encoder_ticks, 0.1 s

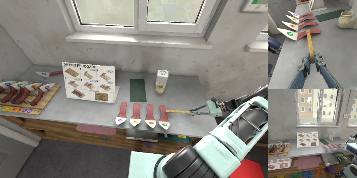R joints 52 76 6 65 29 84 22, 437 -225 44, 3 82 -57, 100 2 9, 13. Torso joints 409. Base. Head 6 49. Camera -2 142 763, 66 7 -75, 10 -99 0
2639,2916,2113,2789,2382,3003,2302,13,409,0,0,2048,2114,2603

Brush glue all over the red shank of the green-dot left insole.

2624,2881,2123,2877,2394,2946,2291,9,409,0,0,2048,2112,2602
